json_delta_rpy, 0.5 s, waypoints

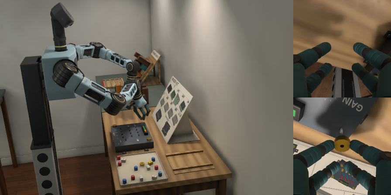R 482 77 90, 26 14 -95, -48 88 0, 20, tips 18 -18 131, 19 18 131, -19 10 129, -19 -11 129. L 420 242 136, -18 -8 -98, 36 -93 1, 31, tips 18 24 131, 19 -24 131, -19 -24 131, -19 24 131. Base. Camera 181 -1826 902, 16 93 -34, 98 -18 -4

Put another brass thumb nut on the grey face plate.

{"right": {"position": {"x": 0.1, "y": -1.9, "z": 0.2}, "grip": 0.04, "thumb": {"thumb_x": 0.0, "thumb_y": 4.0, "thumb_z": -0.9}, "index": {"index_x": -2.0, "index_y": -6.8, "index_z": -2.0}, "middle": {"middle_x": 0.0, "middle_y": 1.3, "middle_z": 0.6}, "ring": {"ring_x": 0.0, "ring_y": -1.3, "ring_z": 0.6}}, "left": {"position": {"x": -0.1, "y": -0.3, "z": 0.1}, "rotation": {"roll": 0.1, "pitch": 0.0, "yaw": 0.0}, "thumb": {"thumb_x": -0.2, "thumb_y": 0.2, "thumb_z": -0.2}, "index": {"index_x": 0.0, "index_y": -0.8, "index_z": -0.2}, "middle": {"middle_x": 0.0, "middle_y": 0.9, "middle_z": 0.3}, "ring": {"ring_x": 0.0, "ring_y": -0.3, "ring_z": 0.1}}, "base": {"forward": 0.1, "left": -0.1, "turn_left": 0.0}}
